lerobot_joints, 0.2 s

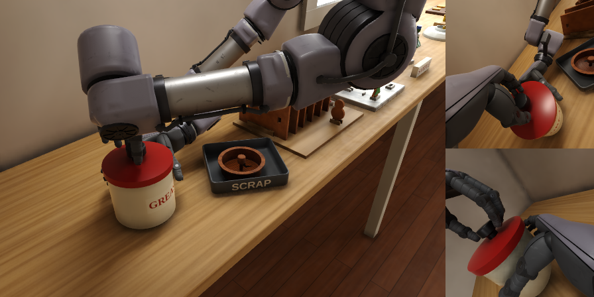R joints -6 -7 56 115 -39 -59, 367 33 887, 24 93 -28, 97 -25 0, 96, tips 15 -25 117, 27 118 116, 5 120 117, -17 119 114, -42 114 95. L joints -1 -2 86 -146 82 93, 368 53 968, 0 1 -100, -12 99 1, 45, tips 15 -17 125, 23 -77 126, 5 -76 125, -13 -75 122, -34 -76 110. Torso joints 786. Base. Camera 316 600 1321, -16 -81 -56, -98 20 -1
{"right_j1.pos": -5.9, "right_j2.pos": -6.9, "right_j3.pos": 56.1, "right_j4.pos": 115.5, "right_j5.pos": -39.0, "right_j6.pos": -59.3, "right_grip.pos": 100, "right_thumb_x.pos": 15.1, "right_thumb_y.pos": -25.3, "right_thumb_z.pos": 116.9, "right_index_x.pos": 27.4, "right_index_y.pos": 118.1, "right_index_z.pos": 116.3, "right_middle_x.pos": 5.0, "right_middle_y.pos": 119.6, "right_middle_z.pos": 117.0, "right_ring_x.pos": -17.5, "right_ring_y.pos": 119.4, "right_ring_z.pos": 114.0, "right_little_x.pos": -42.3, "right_little_y.pos": 113.6, "right_little_z.pos": 94.5, "left_j1.pos": -1.3, "left_j2.pos": -2.4, "left_j3.pos": 86.2, "left_j4.pos": -145.8, "left_j5.pos": 81.8, "left_j6.pos": 92.7, "left_grip.pos": 47, "left_thumb_x.pos": 14.9, "left_thumb_y.pos": -17.2, "left_thumb_z.pos": 124.5, "left_index_x.pos": 23.2, "left_index_y.pos": -77.5, "left_index_z.pos": 125.6, "left_middle_x.pos": 5.0, "left_middle_y.pos": -76.5, "left_middle_z.pos": 125.4, "left_ring_x.pos": -13.2, "left_ring_y.pos": -74.6, "left_ring_z.pos": 121.6, "left_little_x.pos": -34.0, "left_little_y.pos": -75.5, "left_little_z.pos": 109.6, "t1.pos": 786.3, "forward.pos": 0.0, "left.pos": 0.0, "turn_left.pos": 0.0}

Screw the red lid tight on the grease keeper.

{"right_j1.pos": -6.0, "right_j2.pos": -6.9, "right_j3.pos": 56.1, "right_j4.pos": 115.5, "right_j5.pos": -39.0, "right_j6.pos": -59.3, "right_grip.pos": 100, "right_thumb_x.pos": 15.2, "right_thumb_y.pos": -25.6, "right_thumb_z.pos": 116.7, "right_index_x.pos": 27.2, "right_index_y.pos": 118.2, "right_index_z.pos": 116.2, "right_middle_x.pos": 5.0, "right_middle_y.pos": 119.6, "right_middle_z.pos": 116.9, "right_ring_x.pos": -17.5, "right_ring_y.pos": 118.6, "right_ring_z.pos": 113.5, "right_little_x.pos": -42.3, "right_little_y.pos": 113.7, "right_little_z.pos": 93.7, "left_j1.pos": -10.8, "left_j2.pos": -4.6, "left_j3.pos": 96.2, "left_j4.pos": -153.0, "left_j5.pos": 64.5, "left_j6.pos": 118.7, "left_grip.pos": 33, "left_thumb_x.pos": 14.8, "left_thumb_y.pos": -25.2, "left_thumb_z.pos": 124.5, "left_index_x.pos": 22.2, "left_index_y.pos": -70.5, "left_index_z.pos": 125.6, "left_middle_x.pos": 5.0, "left_middle_y.pos": -69.5, "left_middle_z.pos": 125.4, "left_ring_x.pos": -13.2, "left_ring_y.pos": -69.7, "left_ring_z.pos": 121.6, "left_little_x.pos": -32.4, "left_little_y.pos": -69.6, "left_little_z.pos": 109.6, "t1.pos": 786.3, "forward.pos": -0.2, "left.pos": 0.1, "turn_left.pos": 0.0}
